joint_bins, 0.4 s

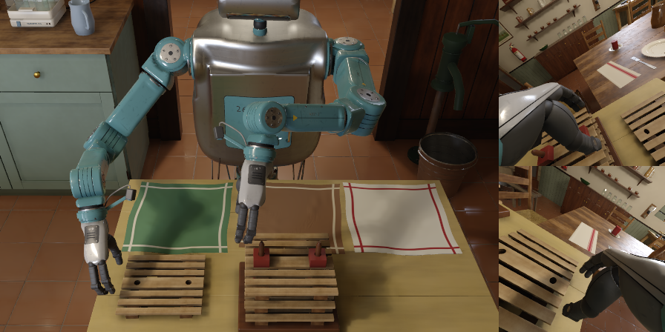R joints 50 38 -19 84 46 -73 19, 635 -338 850, 1 21 -98, 100 -6 0, 68, tips 15 6 124, 21 89 125, 4 89 125. L joints 103 3 -73 67 55 -82 70, 645 -45 1029, 1 -21 -98, -100 -7 1, 68, tips 15 -5 124, 22 -89 126, 4 -89 125. Torso joints 228. Base. Camera 1398 -28 1779, -78 0 -62, 0 100 0

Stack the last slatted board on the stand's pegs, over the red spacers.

128 128 128 129 128 128 128 183 128 128 128 128 128 128 128 128 128 133 93 97 95 137 150 147 183 128 128 128 128 128 128 128 128 128 128 128 128 128
